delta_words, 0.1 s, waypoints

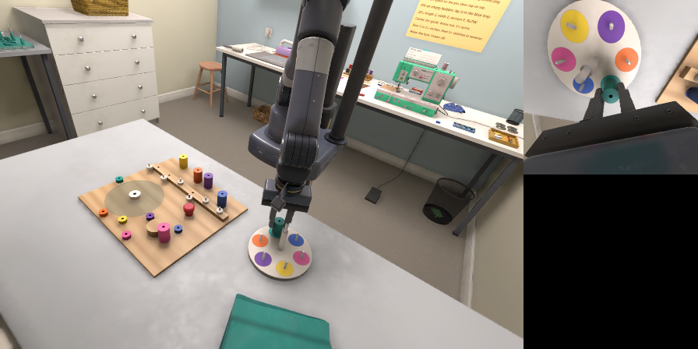R 115 500 486, -1 100 1, -100 -1 9, 27. Base. Camera 546, 8 58 81, 99 -14 0

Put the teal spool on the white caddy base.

R right 0 tipaway 0 open 13 B500500500
